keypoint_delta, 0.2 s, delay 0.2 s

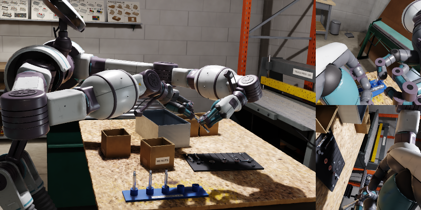R 149 360 1485, 86 51 -2, 5 -4 100, 7, tips 24 39 133, 27 77 135, 9 55 93. L 166 389 1482, -78 62 8, 10 0 99, 0, tips 24 -46 133, 27 -67 135, 9 -55 79. Base. Camera 615, 1 21 98, 100 -4 0

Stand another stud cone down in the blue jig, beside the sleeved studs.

R509509499501497505500498496t500500500i500500500m500500500 L500500500t501497499i501503499m500500500 B500500500
